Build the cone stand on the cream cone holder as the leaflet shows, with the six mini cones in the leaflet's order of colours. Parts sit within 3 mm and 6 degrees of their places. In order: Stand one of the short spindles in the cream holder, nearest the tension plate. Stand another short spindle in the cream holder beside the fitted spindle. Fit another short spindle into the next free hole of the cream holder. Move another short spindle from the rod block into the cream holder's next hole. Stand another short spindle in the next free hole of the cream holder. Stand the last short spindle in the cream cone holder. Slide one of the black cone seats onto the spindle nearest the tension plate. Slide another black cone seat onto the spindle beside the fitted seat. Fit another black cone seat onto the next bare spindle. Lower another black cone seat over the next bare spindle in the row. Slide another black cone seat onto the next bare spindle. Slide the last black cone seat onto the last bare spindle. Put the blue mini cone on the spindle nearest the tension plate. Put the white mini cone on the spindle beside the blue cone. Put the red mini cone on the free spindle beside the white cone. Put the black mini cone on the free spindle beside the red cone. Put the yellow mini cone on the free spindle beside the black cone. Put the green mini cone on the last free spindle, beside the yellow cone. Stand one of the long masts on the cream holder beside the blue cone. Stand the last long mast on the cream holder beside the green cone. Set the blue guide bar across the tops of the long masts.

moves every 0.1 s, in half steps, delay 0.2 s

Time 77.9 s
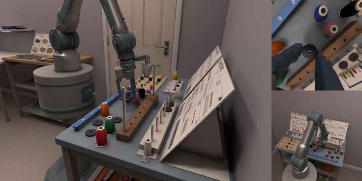C521 R494577430514599501598486514041e441436463

R596484451
R596494449
R596498451
R589500454
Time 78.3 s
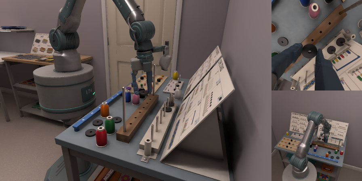C521 R513568420512599502598488514041e447441461

R563508469
R533518484
R510512497
hold
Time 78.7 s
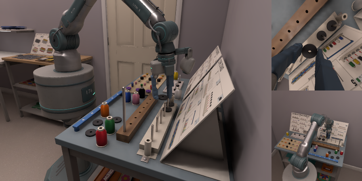C521 R531569410512599502598488514041e457453455

hold
hold
R500504502
R500508502500500502500
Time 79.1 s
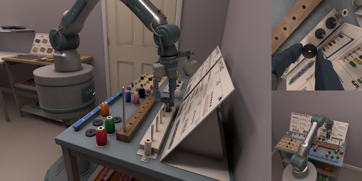C521 R532571410513599501598487514041e458455454

R500510502
R497510504
R497514504
R498520502
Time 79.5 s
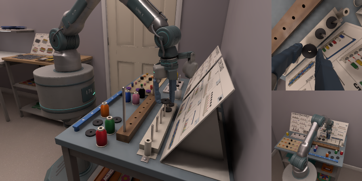C521 R533573409512599501598488514041e459456454

R500530502
R500540502
R498544502
R498542502
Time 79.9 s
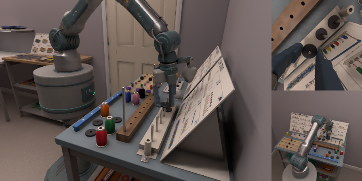C521 R533578409512599501598488514041e461458453

R498532502
R500520502
R497512504
R497506504
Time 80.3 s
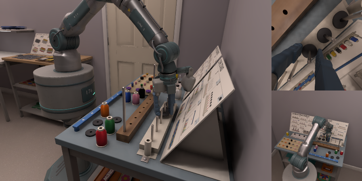C521 R533587409512599501598488514041e464463451

R500502502
hold
hold
hold
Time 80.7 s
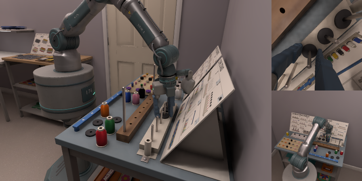C521 R533590409512599501598488514041e464465450

R498500502500500500510
R498500502500500500508
hold
R495500503
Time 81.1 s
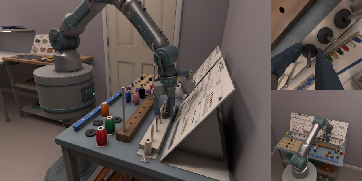C521 R533590409512599501598488514044e464465450

R497498504
R499486504
R501468504
R502438502
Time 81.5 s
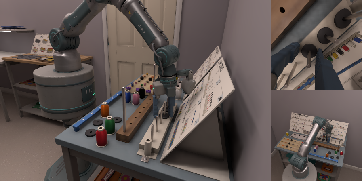C521 R533589409512599501598488514050e464465450

R500416502
R496402501
R486402502500500500503
R453428503
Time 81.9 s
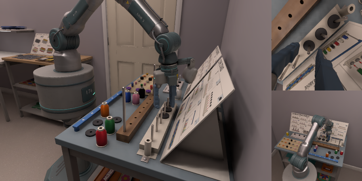C521 R533576410512599501598488514050e461459453

R419462503
R401484502
R397494501500500500500
R396498503
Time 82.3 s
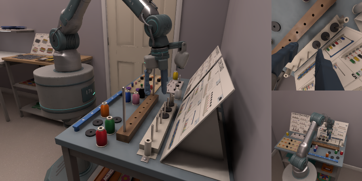C521 R521563410513599501598487514053e451447456

R396502503
R399514502500500500500
R405530502
R421554503
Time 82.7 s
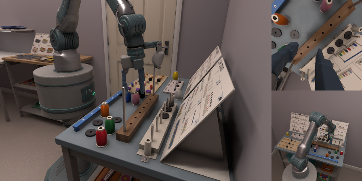C521 R499564410513599501598487515053e439438458

R439574501
R461586502
R479586503
R492566503
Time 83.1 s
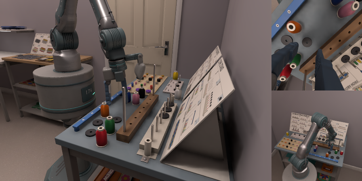C521 R483577410514599501598486515053e435438454

R498540502
R498516502
hold
hold
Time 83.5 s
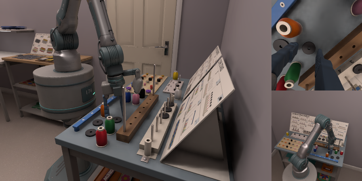C521 R482590410513599502598487515053e440445446

hold
R500506502
R500514502
R497518504
R495518503
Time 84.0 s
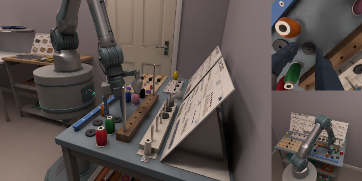C521 R482591410513599501598487515053e440446446

R496514501500500500500
R498508502
R498502502
hold
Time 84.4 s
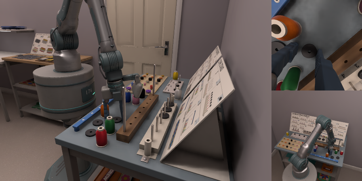C521 R481595410513599502598487515053e442448444

hold
hold
hold
R500500502500500498478
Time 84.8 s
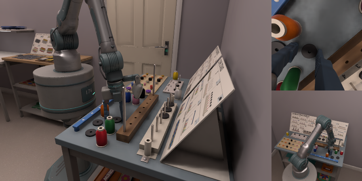C521 R481596410513599501598487515052e442449444

hold
hold
hold
R499500504
hold
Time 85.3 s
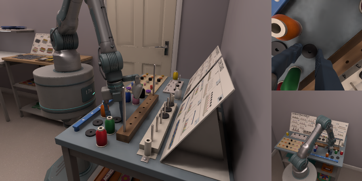C521 R481596410513599502598487515041e442449444

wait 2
R499484504
R499462504
R504428501
R515404496
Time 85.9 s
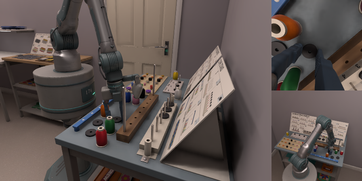C521 R481595410513599502598487515041e442448444

R538402491
R559414484
R582440475
R597464471
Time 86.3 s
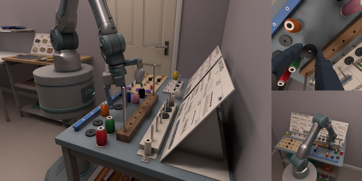C521 R485577409513599501598486514041e436439452

R605484471
R607494471
R605498471
R597500473
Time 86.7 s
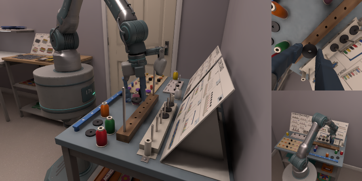C521 R505568402512599502598488514041e444444452

R565508481
R534518491
R512512500
R502502502
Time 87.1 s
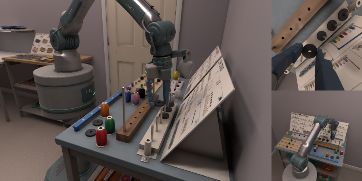C521 R525569396512599502598488514041e455456448

hold
R498498502
hold
R500502502
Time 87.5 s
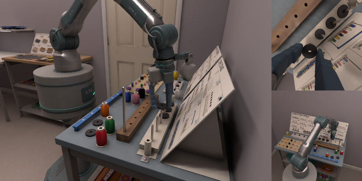C521 R527571396513599501598487514041e456457447

R499506504
R497508504
R498510502
R498514502
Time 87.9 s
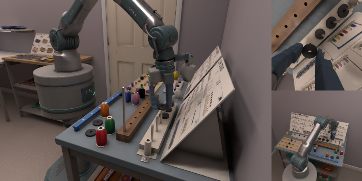C521 R527572396513599501598487514041e456458447

R498520502
R498530502
R500540502
R500544502
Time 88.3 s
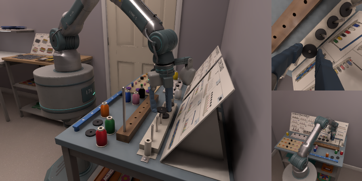C521 R527576396513599502598487514041e457460446

R499540504
R497532504
R498522502
R498512502
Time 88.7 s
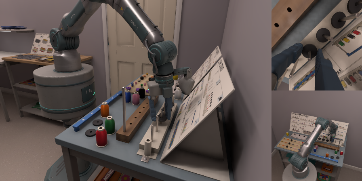C521 R527586395513599502598487514041e460465444

R498506502
hold
hold
R499500504500500502510
